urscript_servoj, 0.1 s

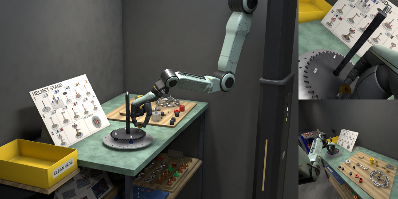R joints -63 11 95 -26 -76 49, 403 475 87, 2 10 -99, 96 26 5, 10, tips 20 35 148, 21 74 150, 8 54 76, -13 51 68. Torso joints 777. Camera -607 2163 763, 48 -84 -27, -87 -49 0
servoj([-1.1004, 0.1863, 1.6663, -0.4574, -1.3202, 0.8580])
rq_move(233)
set_thumb([0.020, 0.035, 0.148])
set_index([0.021, 0.074, 0.150])
set_middle([0.008, 0.054, 0.076])
set_ring([-0.013, 0.051, 0.068])
set_torso([0.777])

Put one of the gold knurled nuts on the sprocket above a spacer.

servoj([-1.1018, 0.1836, 1.6410, -0.4617, -1.2963, 0.8724])
rq_move(255)
set_thumb([0.021, 0.047, 0.145])
set_index([0.022, 0.064, 0.147])
set_middle([0.008, 0.053, 0.076])
